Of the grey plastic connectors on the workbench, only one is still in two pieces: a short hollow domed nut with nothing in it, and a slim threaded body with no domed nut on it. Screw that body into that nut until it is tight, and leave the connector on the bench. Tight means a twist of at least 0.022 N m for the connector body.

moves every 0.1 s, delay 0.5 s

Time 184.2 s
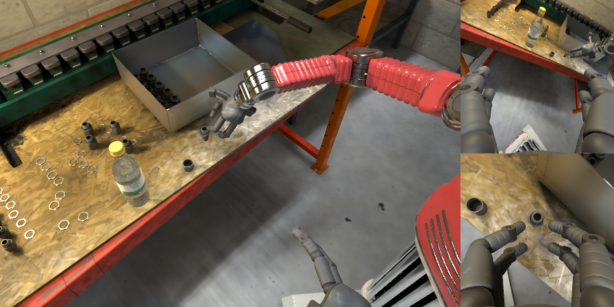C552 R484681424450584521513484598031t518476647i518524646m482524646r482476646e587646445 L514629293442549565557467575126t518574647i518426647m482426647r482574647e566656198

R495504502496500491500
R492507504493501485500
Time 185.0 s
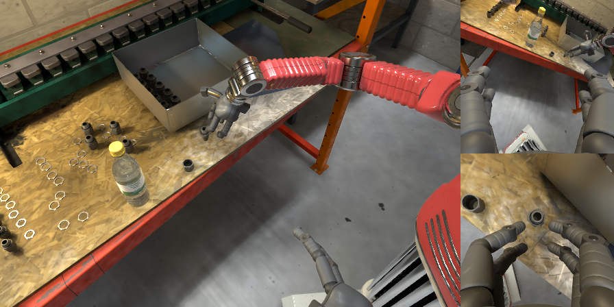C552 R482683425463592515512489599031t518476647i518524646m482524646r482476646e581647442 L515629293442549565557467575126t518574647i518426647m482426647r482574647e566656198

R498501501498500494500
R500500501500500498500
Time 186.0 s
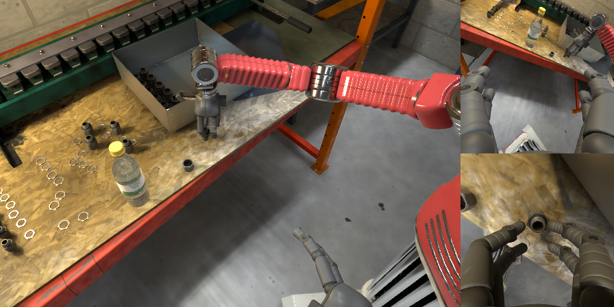C552 R478689426500600500509500600031t518476647i518524646m482524646r482476646e559645428 L514629293442549565557467575126t518574647i518426647m482426647r482574647e566656198

R500502500
R500500500
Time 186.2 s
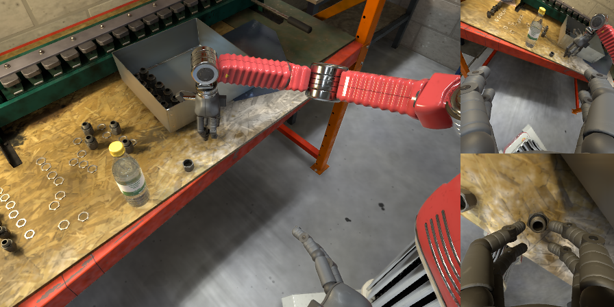C552 R478689426500600500509500600031t518476647i518524646m482524646r482476646e559645428 L514629293442549565557467575126t518574647i518426647m482426647r482574647e566656198

hold
R501499500
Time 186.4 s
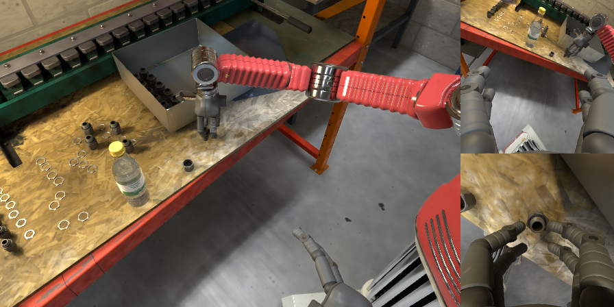C552 R478689426500600500510500600031t518476647i518524646m482524646r482476646e559645428 L515629293442549565557467575126t518574647i518426647m482426647r482574647e566656198

hold
hold
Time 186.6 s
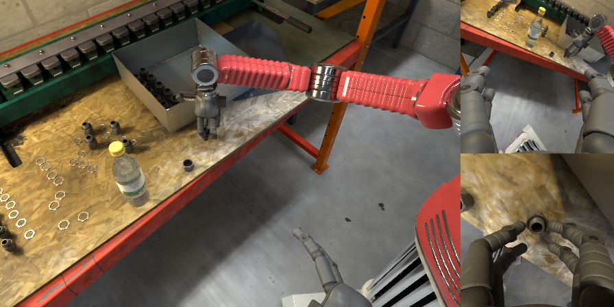C552 R478690426500600500510500600031t518476647i518524646m482524646r482476646e559645428 L515629293442549565557467575126t518574647i518426647m482426647r482574647e566656198

Rt500502500i500499500m500499500r500501500
Rt500505500i500496500m500496500r500504500
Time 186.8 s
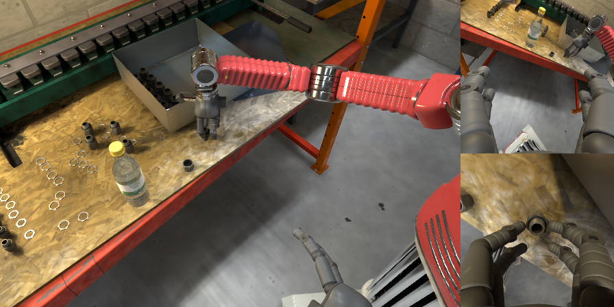C552 R478690426500600500510500600031t518476647i518524646m482524646r482476646e559646428 L515629293442549565557467575126t518574647i518426647m482426647r482574647e566656198

Rt500505500
Rt500505500i500496500m500496500r500504500
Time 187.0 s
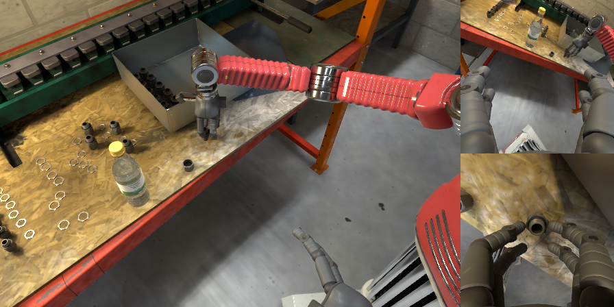C552 R478691426500600500509500600031t518476647i518524646m482524646r482476646e559646428 L515629293442549565557467575126t518574647i518426647m482426647r482574647e566656198

Rt500501500i500501500m500496500r500504500
Rm500496500r500504500
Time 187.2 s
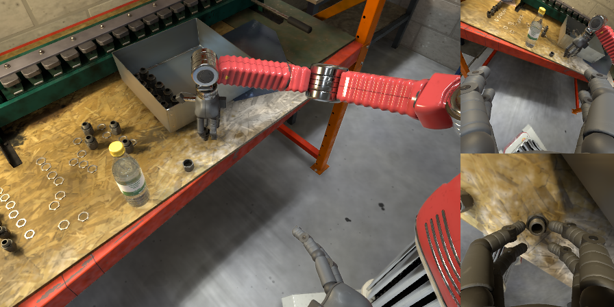C552 R478691426500600500510500600031t518476647i518524646m482524646r482476646e559646428 L515629293442549565557467575126t518574647i518426647m482426647r482574647e566656198

Rm500496500r500504500
Rm500496500r500504500
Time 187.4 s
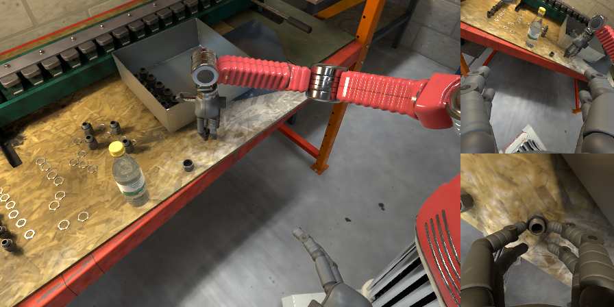C552 R478691426500600500510500600026t518480647i518522646m482522646r482478646e559646428 L515629293442549565557467575126t518574647i518426647m482426647r482574647e566656198

Rm500496500r500504500
Rm500496500r500504500
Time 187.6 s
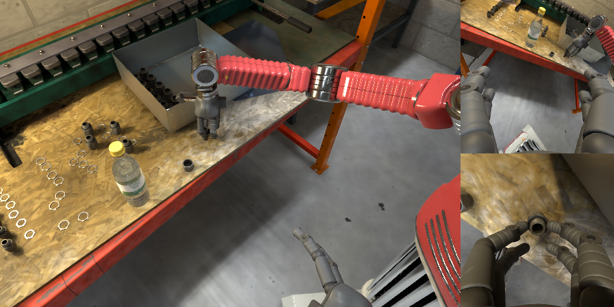C552 R478690426500600500510500600024t518481647i518521647m482519646r482481646e559646428 L515629293442549565557467575126t518574647i518426647m482426647r482574647e566656198

Rm500496500r500504500
Rm500496500r500504500
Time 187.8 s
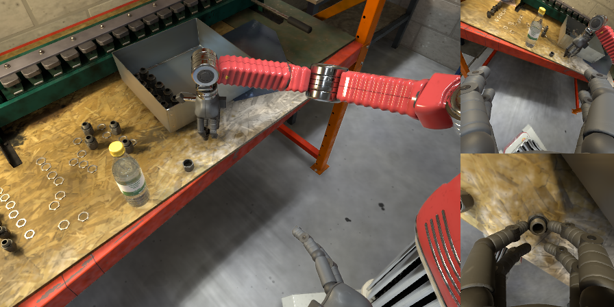C552 R478690426500600500509500600025t518481647i518522647m482517646r482483646e559646428 L515629293442549565557467575126t518574647i518426647m482426647r482574647e566656198

Rm500496500r500504500
Rm500496500r500504500
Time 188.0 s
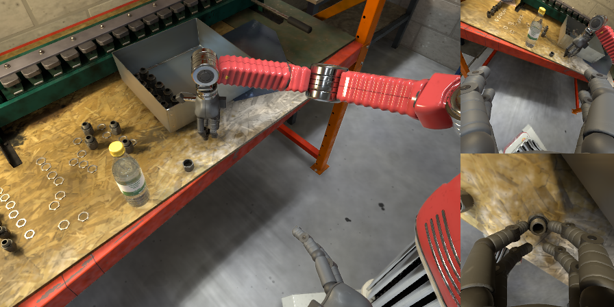C552 R478690426500600500509500600025t518481647i518522646m482515646r482485646e559646428 L515629293442549565557467575126t518574647i518426647m482426647r482574647e566656198

Rm500495500r500505500
Rt500501500m500498500r500502500
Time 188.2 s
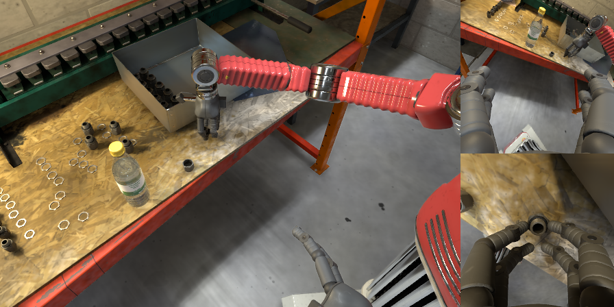C552 R478690426500600500510500600025t518481647i518522646m482512646r482488646e559646428 L515629293442549565557467575126t518574647i518426647m482426647r482574647e566656198

Rt500507497i500491497m500493496r500507496
hold
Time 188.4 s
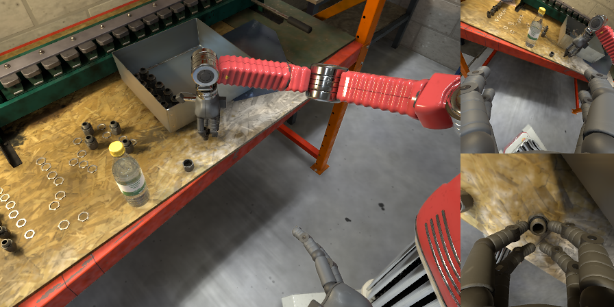C552 R478690426500600500510500600025t518481647i518522646m482510646r482490646e559646428 L515629293442549565557467575126t518574647i518426647m482426647r482574647e566656198

Rt500506498m500493497r500507497
R500496500i500493498
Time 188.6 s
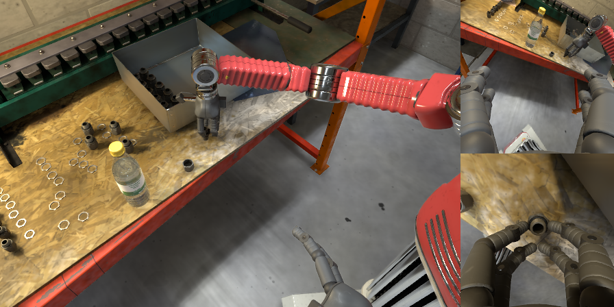C552 R478690426500600500510500600025t518481647i518522646m482508646r482492646e559646428 L515629293442549565557467575126t518574647i518426647m482426647r482574647e566656198

R500492499
R500485497i500492498m500493497r500507497
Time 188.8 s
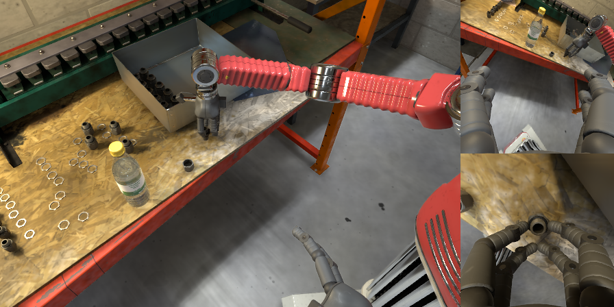C552 R478690426500600500510500600025t518481647i518522646m482507647r482493647e559646428 L515629293442549565557467575126t518574647i518426647m482426647r482574647e566656198

R499479494t500505499m500492497
R495474486500498500500
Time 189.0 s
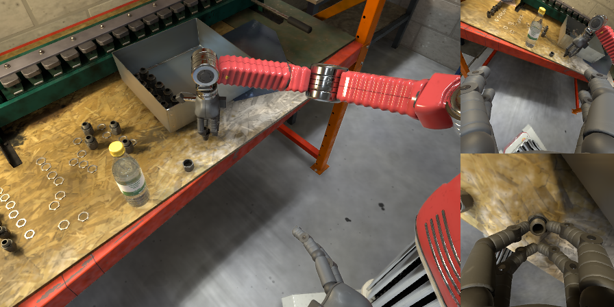C552 R478690426500600500510500600020t518484646i518520646m482506645r482494645e559646428 L515629293442549565557467575126t518574647i518426647m482426647r482574647e566656198

R491472476500495500500i500491497m500492496r500508496e487483495
R487477468500484500500t500507498i500489497m500490496r500510496e484480493
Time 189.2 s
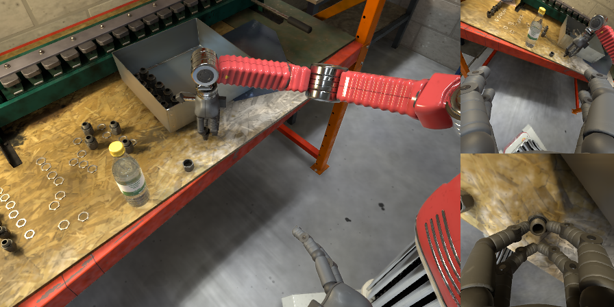C552 R478690426500600500510500600020t518484646i518520646m482506646r482494646e559645428 L515629293442549565557467575126t518574647i518426647m482426647r482574647e566656198

R485484465500472500500t500508497i500487496m500489495r500512495
R483492462499465500500i500486495m500487494r500513494
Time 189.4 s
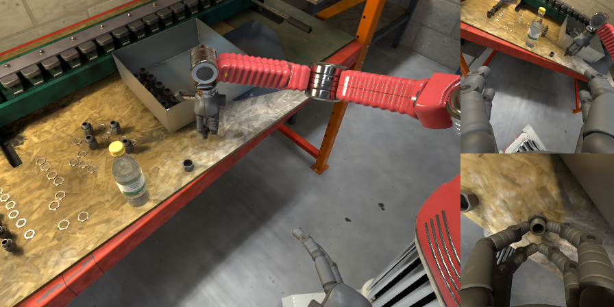C552 R478687425500600500509500600020t518484646i518520646m482506646r482494646e558645428 L514629293442549565557467575126t518574647i518426647m482426647r482574647e566656198

R483499466499466500500t500510496i500484494m500486493r500514493
R487504473500472500500i500483494m500485493r500515493
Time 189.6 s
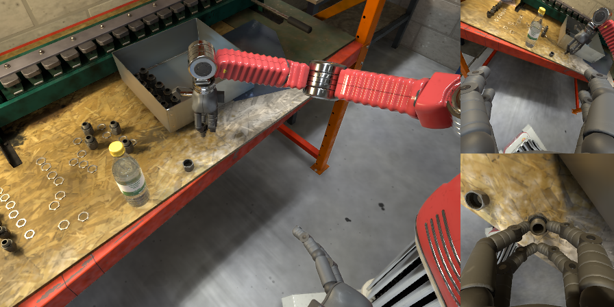C552 R476682422500600500507500600020t518484646i518520646m482506646r482494646e557643427 L515629293442549565557467575126t518574647i518426647m482426647r482574647e566656198

R491506482500479500500t500511496i500481493m500483492r500517492
R495504490500487501500t500512495i500480492m500482491r500518491
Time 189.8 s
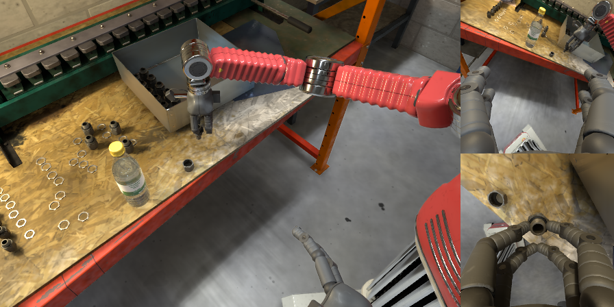C552 R473677415500600500494500600019t518485646i518520646m482506646r482494646e554639426 L515629293442549565557467575126t518574647i518426647m482426647r482574647e566656198

R498502495500493501500t500513495i500479491m500481490r500519490
Rt500514494i500477490m500480489r500520489
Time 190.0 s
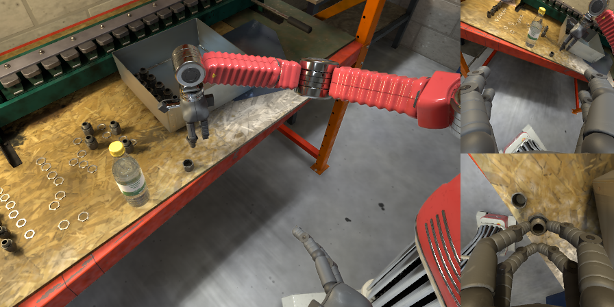C552 R470676407500600500469500595019t518485646i518520646m482506646r482494646e549637422 L515629293442549565557467575126t518574647i518426647m482426647r482574647e566656198

R501499500500499500500i500476490m500479488r500521488
Rt500516493m500478487r500523487
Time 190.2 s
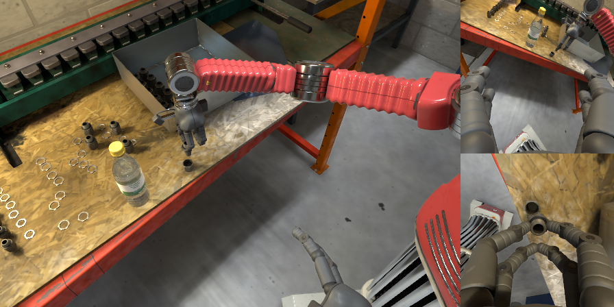C552 R467678402500600500451500587019t518485646i518520646m482505646r482495646e546636418 L514629293442549565557467575126t518574647i518426647m482426647r482574647e566656198

Ri500474489m500476487
R501499500t501517492i500473488m500476486r500524486 Lt500498500i500502500m500502500r500498500
